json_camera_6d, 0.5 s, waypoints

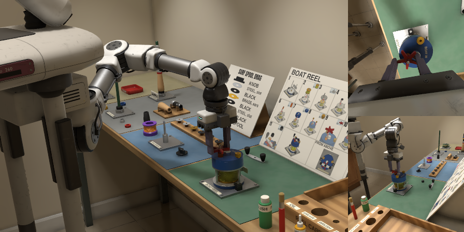R 133 95 1635, 8 95 31, 88 -21 43, 47. Camera 744, -8 -95 -31
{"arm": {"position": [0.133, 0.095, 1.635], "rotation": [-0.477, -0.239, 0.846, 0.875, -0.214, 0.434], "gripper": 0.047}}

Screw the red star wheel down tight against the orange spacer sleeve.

{"arm": {"position": [0.134, 0.094, 1.638], "rotation": [0.093, -0.318, 0.943, 0.993, -0.042, -0.112], "gripper": 0.037}}
